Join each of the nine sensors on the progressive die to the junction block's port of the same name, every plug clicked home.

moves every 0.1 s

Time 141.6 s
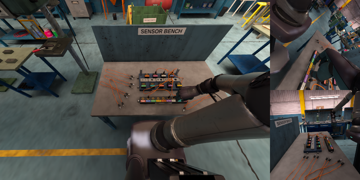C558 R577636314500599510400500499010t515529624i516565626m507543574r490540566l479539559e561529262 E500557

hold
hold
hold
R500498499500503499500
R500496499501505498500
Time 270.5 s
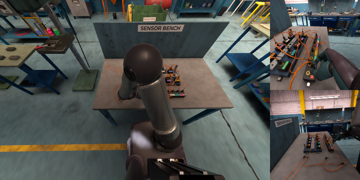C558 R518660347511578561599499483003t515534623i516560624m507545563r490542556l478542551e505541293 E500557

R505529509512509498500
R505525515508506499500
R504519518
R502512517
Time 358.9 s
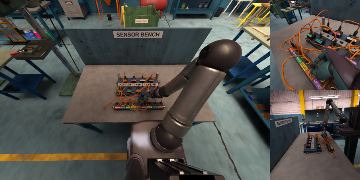C558 R511671327452576455450518585003t516534624i516560626m507545563r490543556l478542551e567545307 E500557

hold
R500501499501500504500
R500502498503500507500
R500503499504500509500
R501504499504500509500
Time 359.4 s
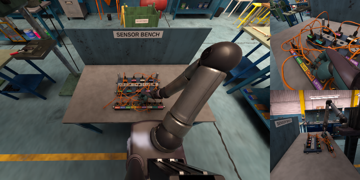C558 R511672327448574457449513585003t516534624i516560626m507545563r490543556l478542551e571548308 E500557

R500504499
R501505498501500504500
R500504498
R500504498t500508498i502490497
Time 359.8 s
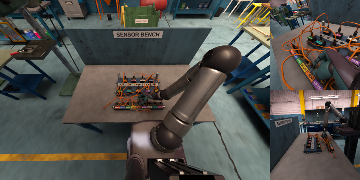C558 R511673327444571459448508585003t516534624i516560626m507545563r490543556l478542551e575552310 E500557

R500504499501500501500t500510497i502488496
R500505499502500501500t500512496i502487495
R501505499502500501500t500513496i502485495m500500499
R501505498502500501500t500515495i503484494
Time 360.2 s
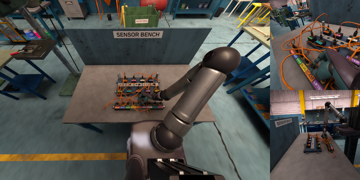C558 R511674328443572460448506585003t517534624i516558625m507545563r490543556l478542551e577554311 E500557

R500504498502500501500t500517494i503483494r500500499
R500504498t499517494
hold
hold
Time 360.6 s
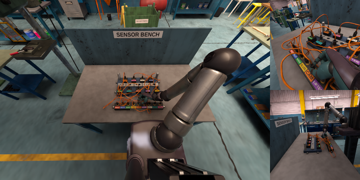C558 R511674328442572461448504585002t518535624i516559626m507545562r490543556l478542551e578555311 E500557

hold
R501504498502500502500t499519493i503480492m500500501
R502506497504500503500t500526490i505474488
R502508496506500504500t500526489i505473487
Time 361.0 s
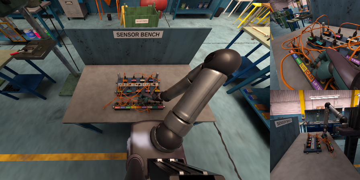C558 R511675328441572463448502586002t519535624i516559625m507545562r490543556l478542551e580556311 E500557

R503509496506500504500t500526489
R502510496506500503500i505472487
R502511496505500503500
hold
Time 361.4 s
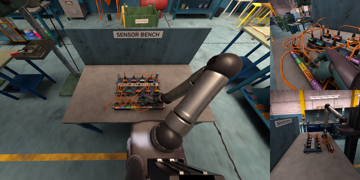C558 R511676327438572468448493585001t521536624i517559626m507546562r490543556l478542551e585560312 E500557

hold
hold
hold
R499503498496501497500
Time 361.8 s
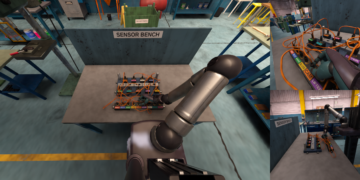C558 R512677327437571469448491585001t521536624i517559626m507546562r490543556l478542551e587562312 E500557

R499501499493501495500
R499499500491500494500
R499498500491500495500
R499498500
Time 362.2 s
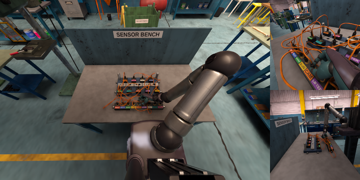C558 R512676327441572464448500586001t519536624i517559626m507545562r490543556l478542551e581557312 E500557

hold
Rt500524490i504474488
R500499499499500500500t499516495i502482493
Rt499512496i502485495
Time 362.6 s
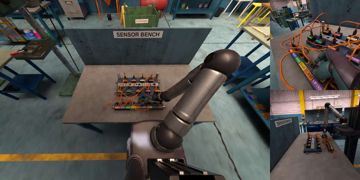C558 R511676327442572462449504586002t517535624i516559626m507545563r490543556l478542551e580556312 E500557

hold
Rt499513496
Rt499511496i502487495r500500501
Rt499505498i501494497m500499505r500499502l501498503
Rt498497500i500503499m499498508r500499505l501498506
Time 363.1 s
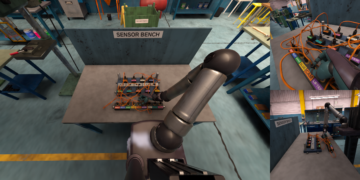C558 R511676327442572461449505586003t517534624i516560625m507544565r490542557l478541552e580556312 E500557

Rt498495500i499505500m499499509r500498505l501498507
Rt498494500i499505500m499500507r500499504l500499506
Rt499496500m500500507l501499504
Ri500501500m500500505r500500502l500500504
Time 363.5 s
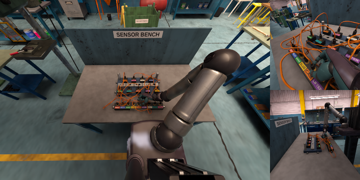C558 R512676327442572461449505586011t515528624i515565625m506543575r490541562l479539559e579556312 E500557

Rr500500502
R503496500r500500502l500500502
R507487503r500500502
R513474505t500501500l501500500
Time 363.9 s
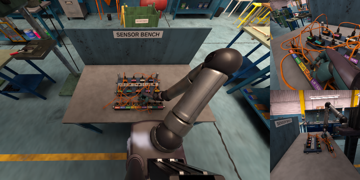C558 R513673328442572461449505586011t515528624i515565625m506544576r490541565l479539562e579554310 E500557

R516460504r500499501
R518448501m500500498r500499501l501500499
R517440496
R517435492501499501500l500500498
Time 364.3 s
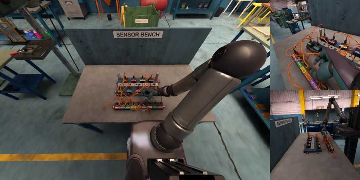C558 R518659329442572462449504586010t515529624i515565625m506544575r490540566l479539561e570540297 E500557

R516434490
R520435487
R526439483500500501500
R535448477
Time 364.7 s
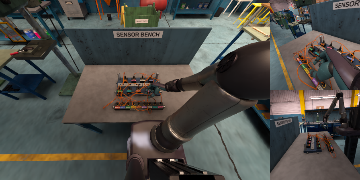C558 R526635325442572463449503586010t515529624i515565625m506544575r490540566l479539560e555529276 E500557

R545460472500500501500
R552474467
R557486465
R560494464501499501500
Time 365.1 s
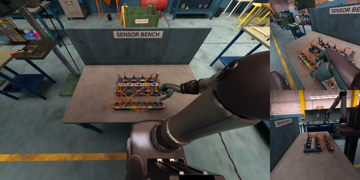C558 R543626314441572463449503586010t515529624i515565625m506544575r490540566l479539560e549527266 E500557

R561499463
R561500462
R560501462500499501500
R559501463
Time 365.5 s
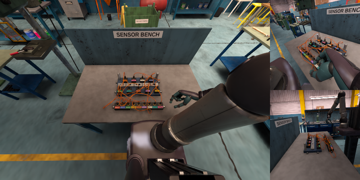C558 R563626302441572464449501586010t515529624i515565625m506544575r490540566l479539560e555528268 E500557

R558502464501500501500
R552503468
R544505472
R534508479
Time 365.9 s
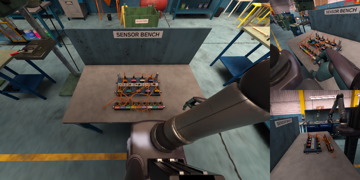C558 R578626292440572465449500586010t515529624i515565625m506544575r490540566l479539560e565531270 E500557

R524511485500499500500
R514510491
R507507495
R502503498
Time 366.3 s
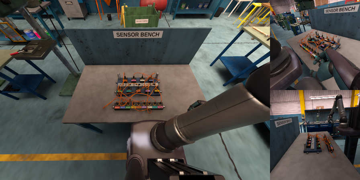C558 R584629288440572464449500586010t515529624i515565625m506544575r490540566l479539560e571533271 E500557

hold
hold
hold
hold
